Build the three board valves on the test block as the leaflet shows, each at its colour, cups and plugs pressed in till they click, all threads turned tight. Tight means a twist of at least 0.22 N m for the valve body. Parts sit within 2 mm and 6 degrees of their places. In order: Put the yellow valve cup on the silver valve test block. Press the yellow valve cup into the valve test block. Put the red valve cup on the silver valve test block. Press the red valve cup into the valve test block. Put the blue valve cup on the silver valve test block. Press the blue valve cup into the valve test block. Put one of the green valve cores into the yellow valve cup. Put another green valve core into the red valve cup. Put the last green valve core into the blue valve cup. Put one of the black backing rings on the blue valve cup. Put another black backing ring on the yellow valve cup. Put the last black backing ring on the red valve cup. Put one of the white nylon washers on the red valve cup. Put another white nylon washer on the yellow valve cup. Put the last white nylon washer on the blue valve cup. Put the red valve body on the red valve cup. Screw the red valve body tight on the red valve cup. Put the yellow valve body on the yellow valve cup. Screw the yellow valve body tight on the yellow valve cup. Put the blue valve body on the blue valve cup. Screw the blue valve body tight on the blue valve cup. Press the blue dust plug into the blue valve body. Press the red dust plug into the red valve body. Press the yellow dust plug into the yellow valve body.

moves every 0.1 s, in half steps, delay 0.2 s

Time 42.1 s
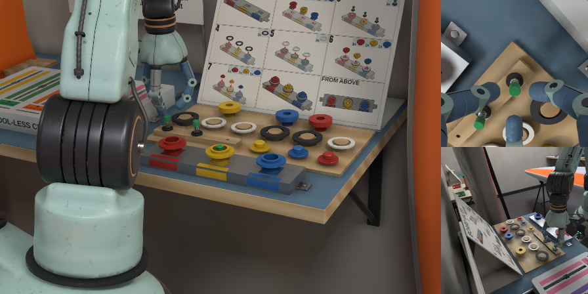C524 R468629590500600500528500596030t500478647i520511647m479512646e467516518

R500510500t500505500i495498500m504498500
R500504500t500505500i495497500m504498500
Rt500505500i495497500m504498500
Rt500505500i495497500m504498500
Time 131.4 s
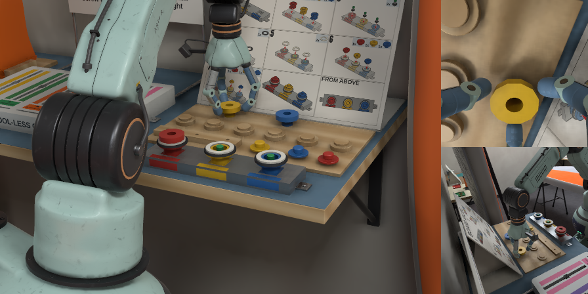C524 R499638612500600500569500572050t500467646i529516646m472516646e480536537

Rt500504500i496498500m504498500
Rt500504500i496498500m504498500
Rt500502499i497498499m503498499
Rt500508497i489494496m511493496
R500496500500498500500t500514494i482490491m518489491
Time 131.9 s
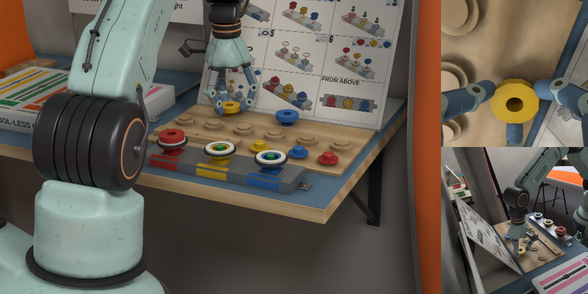C524 R499638612500600500569500572042t500471647i525515647m475515647e480536537

R499478497500494500500t500516494i480488490m520488490
R499458493500488500500i481489491
R498448474500478500500
R498446456500468500500
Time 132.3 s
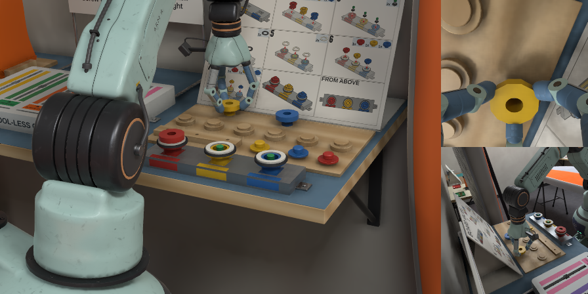C524 R499635612500600500567500575039t500472646i524514646m476513646e479533535

R496456437500464500500
R494472425500464500500
R494488420498464499500
R493496418498464499500
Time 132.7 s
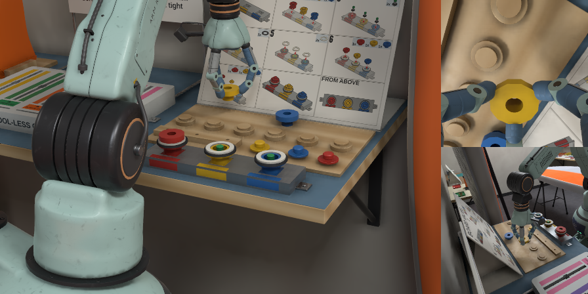C524 R498625602500600501547499588039t500472646i524514646m476513646e477522523

R492500419499464502500
R493500418499464502500
R494500419498466499500
R494500420498466499500
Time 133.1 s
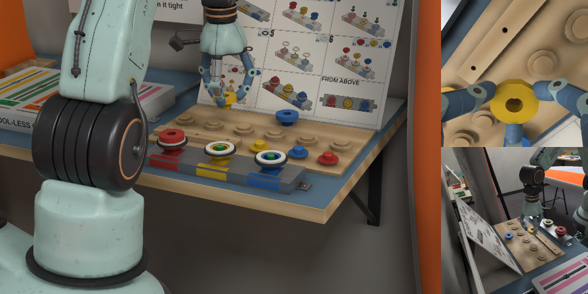C524 R497624584500600501522499598039t500472646i524514646m476513646e475514510

R494500420497464501500
R494500419497464501500
R494502419500464500500
R493504422500466500500
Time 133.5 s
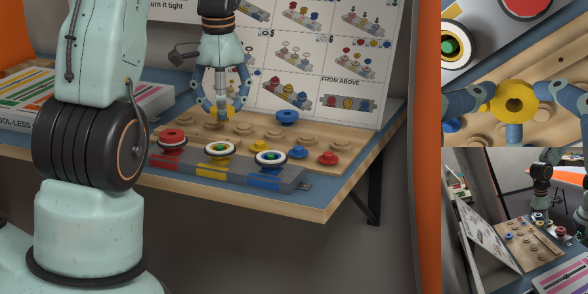C524 R496624564500600500492500600039t500472646i524514646m476513646e472508498

R494508436498474499500
R497510453498484499500
R497508476
hold
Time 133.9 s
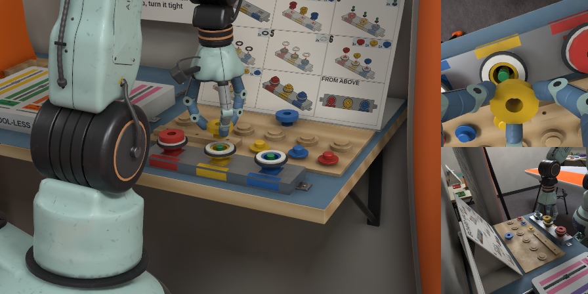C524 R494625551500600501473499596039t500472646i524514646m476513646e469504489

R500500500
hold
hold
hold
hold
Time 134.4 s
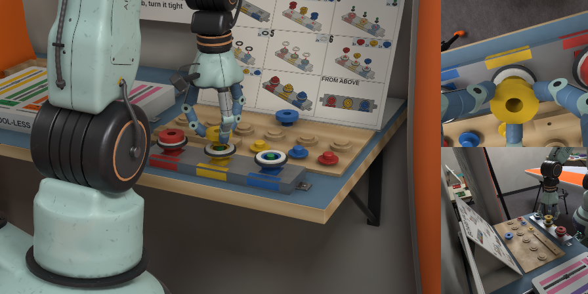C524 R494626549500600500472500596039t500472646i524514646m476513646e469504489

R500506500
R500510500
R500512500
R500510500
R500508500
R501508498
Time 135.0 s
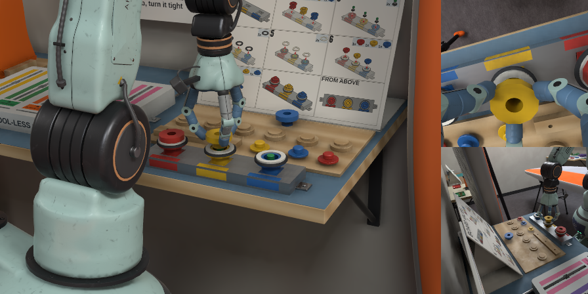C524 R494628549500600500472500596039t500472646i524514646m476513646e470505490

R501508498
R500508500500504500500
R500504500500520500500
R500502500500540500500
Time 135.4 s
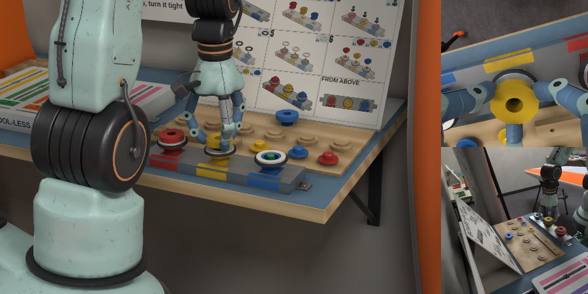C524 R494630549500600500472500596039t500472646i524514646m476514646e470505491

R500502500500568500500
R500502500500590500500
R500502500500600500500
R498502499500600500500
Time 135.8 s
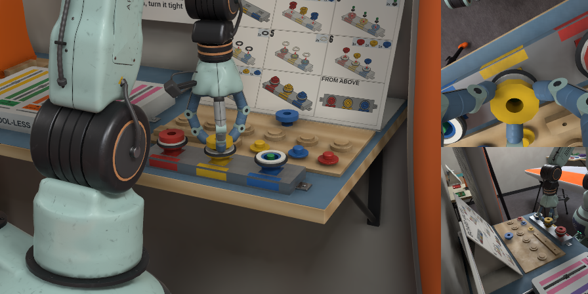C524 R494630549500600500510500599039t500472646i524514646m477514646e470505492

R498502499500602500500
R500502500502604501500
R500502500502602501500
R498502499500600500500
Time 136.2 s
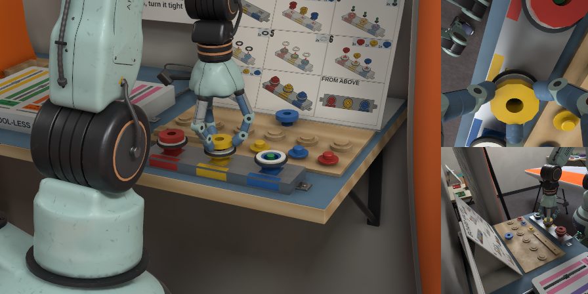C524 R494630549500600500582500557039t500472646i524514646m477514646e470505492

R498502499500600500500
R500502500500600500500
R500502500500602500500
R500502500500604500500
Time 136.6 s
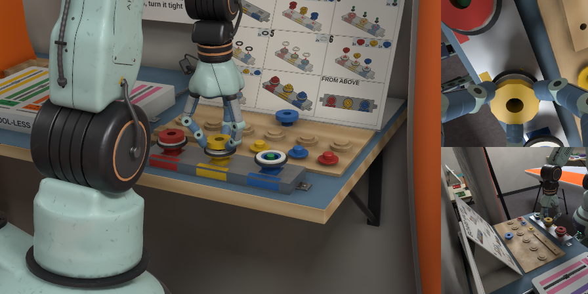C524 R494630549500600500600500496039t500473646i524514646m477514646e470505492

R500502500500602500500
R500502500500602500500
R500502500500600500500
R500502500500602500500
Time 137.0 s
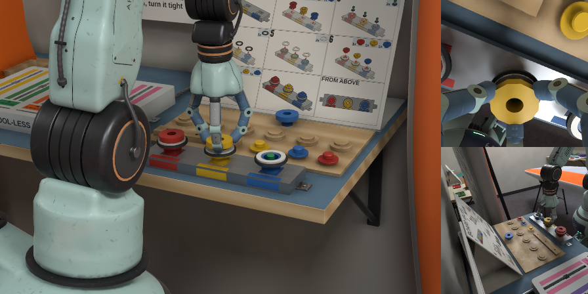C524 R494630549500600500569500428039t500472646i524513646m477514646e470505492

R500502500500602500500
R500502500500594500500
R500502500500560500500
hold
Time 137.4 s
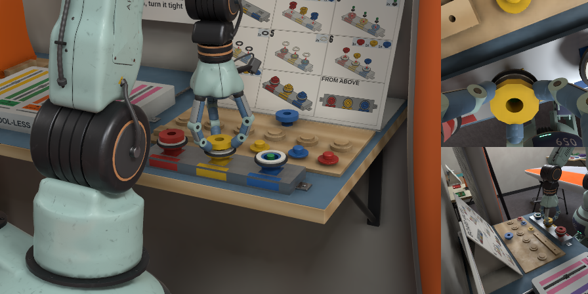C524 R494630549500600500501500400039t500472646i524513646m477514646e470505492

hold
hold
Rt500508497i490495496m510494496
R500502500500496500500t500499500i499500500m501500500
Rt500498500i502501500m498501500
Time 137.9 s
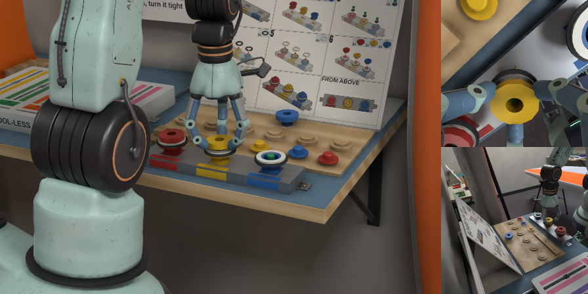C524 R494630549500600500483500401039t500472646i524514646m477514646e470505492

R500502500500492500500t500496500i503502500m497502500
R500502500500474500500t500494500i505503500m494503500
R500500500500450500500t500494500i505503500m494503500
R500498500500424500500t500497500m496502500
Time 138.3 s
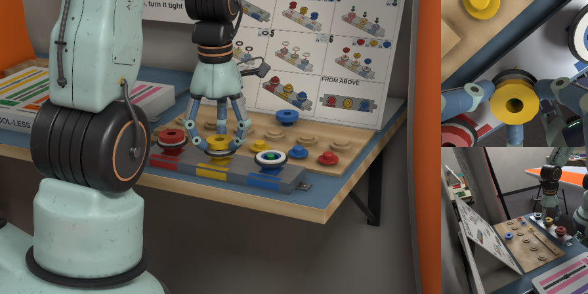C524 R494630549500600500497500400050t500467646i528516646m472516646e470505492

R500498500500404500500
R500500500500396500500
R500500500500394500500t500500501i500500501
R500500500500394500500
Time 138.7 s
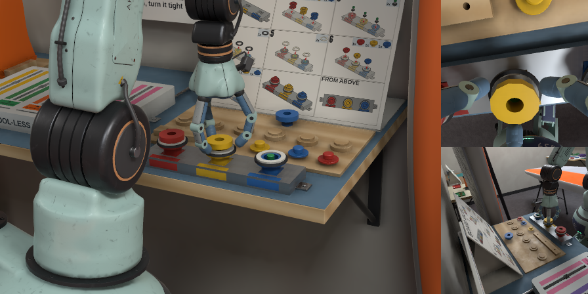C524 R494630549500600500555500417055t500465646i531518646m469518646e470505492

R500498500500396500500
R500498500500394500500
R500500500500392500500
R500500500500394500500
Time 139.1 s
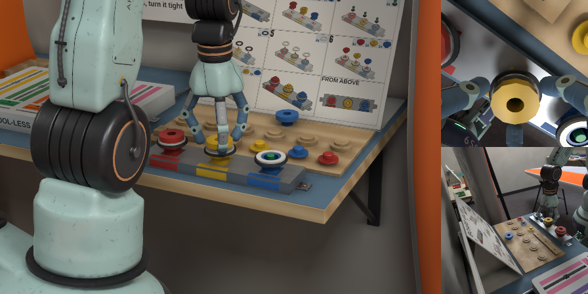C524 R494630549500600500598500482055t500465647i531518647m469518646e470505492

R500500500500394500500
R500500500500394500500
R500500500500394500500
R500498500500392500500
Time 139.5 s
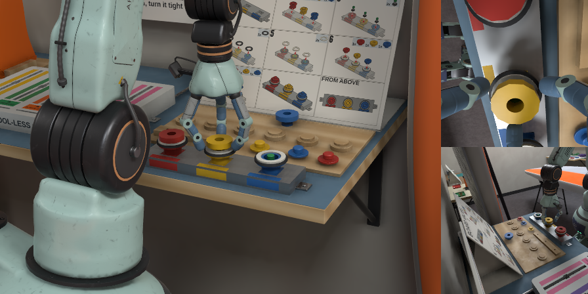C524 R494630549500600500582500557055t500465647i531518647m469518646e470505492

R500498500500394500500
R500500500500394500500
R500500500500394500500
R500500500500392500500
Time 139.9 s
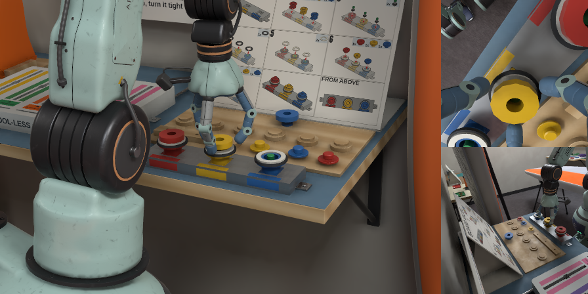C524 R494630549500600500517500599055t500465647i531518647m469518646e470505491

R502500501500394500500
R502500501500394500500
R500498500500392500500
R498498499500392500500
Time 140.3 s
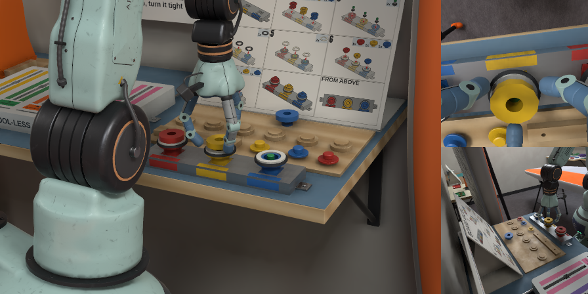C524 R494630549500600500441500581055t500465647i531518647m469518646e470505491

R500500500500394500500
R500500500500394500500
R500500500500396500500
R500498500501394498500
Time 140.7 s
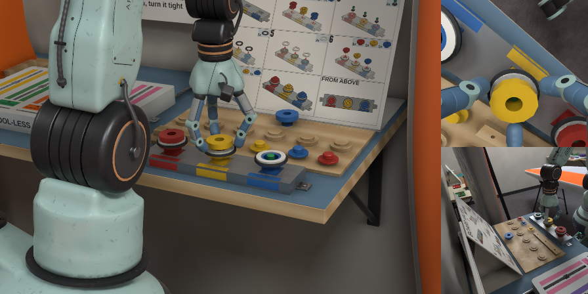C524 R494629549500600500401500514055t500465647i531518647m469518646e470505491

R500500500501394498500
R500500500500394500500
R500500500500400500500
R500500500500436500500
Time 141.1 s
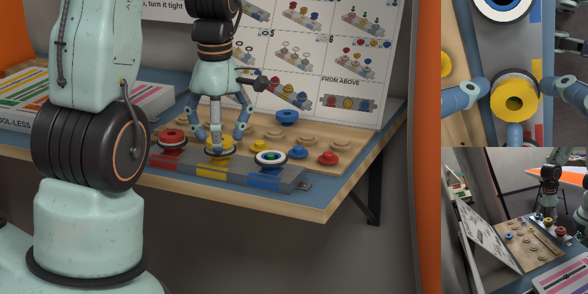C524 R494629549500600500427500432055t500465647i531518647m469518646e470505491

hold
hold
R500500500500500500500
hold
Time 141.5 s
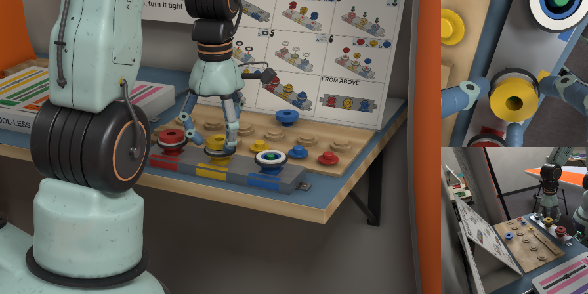C524 R494629549500600500441500419055t500465647i531518647m469518646e470505491

Rt500506500i495497500m504498501
R500500500500502500500
R500500500500504500500t500506500i495497500m504498500
Rt500506500i495497500m505497500
R500500500500502500500t500501500i495497500m505497500
R500500500500504500500i499500500m505497500
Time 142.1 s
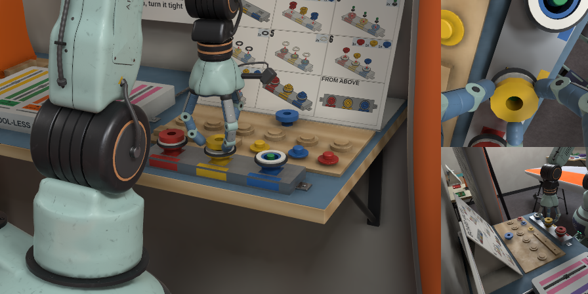C524 R494629549500600500439500420044t500471647i526515647m474515647e470505491

R500500500500508500500t500505498i495498498m504498498
R500500500500522500500t500512496i487493495m511494495
R500500500500540500500t500515495i483491493m514491493
R500500500500570500500
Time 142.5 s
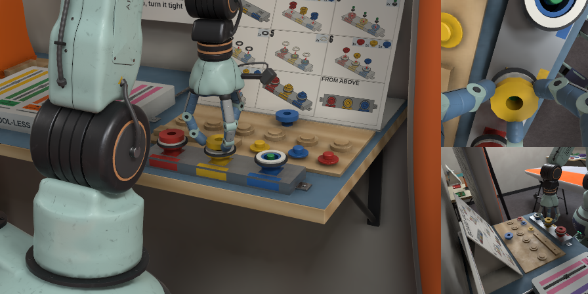C524 R494629549500600500433500426041t500472647i525514647m476515647e470505491

R500500500500594500500i484491493
R500498500500604500500t500514495i483490492m515490493
R500498500500608500500t500516494i481489491m517489492
R500500500500606500500t500517493i479488490m519488491
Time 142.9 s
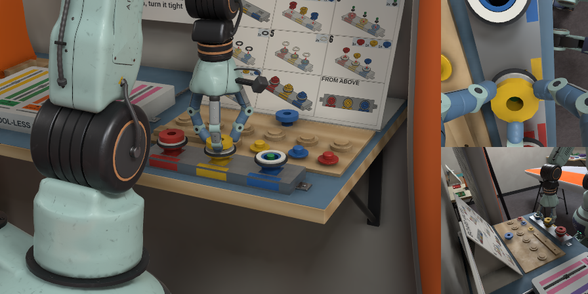C524 R494629549500600500402500480040t500473647i524514647m476514646e470505491

R500500500500608500500t500518493i478488489m520487490
R500498500500610500500
R500498500500606500500m519487490
R500500500500608500500
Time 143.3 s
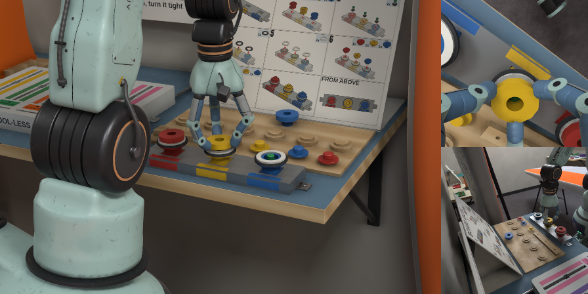C524 R494629549500600500424500565039t500473647i524514647m477514646e470505491

R500498500500606500500
R500498500500606500500
R500500500502606501500
R500498500502610501500
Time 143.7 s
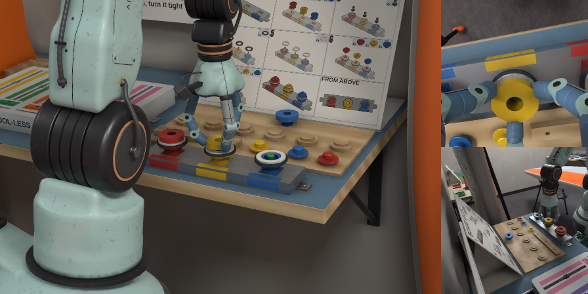C524 R494630549501600500482500598039t500473647i524514647m476514646e470505491

R500498500500608500500
R500500500500608500500
R500498500500608500500
R500498500500606500500
